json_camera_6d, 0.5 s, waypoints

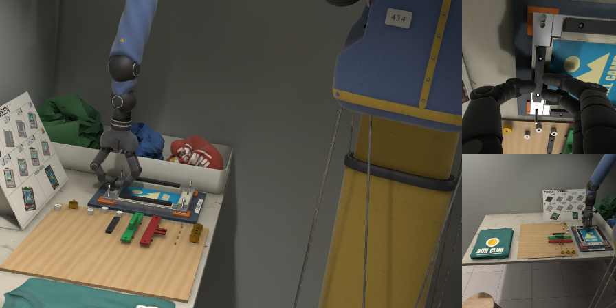R -351 91 2215, -14 95 29, 99 16 -3, 9, tips 0 -17 159, 15 14 160, -15 14 160. Camera 803, 15 -95 -28
{"arm": {"position": [-0.351, 0.091, 2.215], "rotation": [0.078, -0.282, 0.956, 0.987, 0.159, -0.033], "gripper": 0.009, "thumb": [0.000, -0.017, 0.159], "index": [0.015, 0.014, 0.160], "middle": [-0.015, 0.014, 0.160]}}

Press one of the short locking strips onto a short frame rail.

{"arm": {"position": [-0.351, 0.091, 2.216], "rotation": [0.078, -0.283, 0.956, 0.987, 0.159, -0.033], "gripper": 0.000, "thumb": [0.000, -0.009, 0.155], "index": [0.015, 0.008, 0.157], "middle": [-0.015, 0.008, 0.157]}}
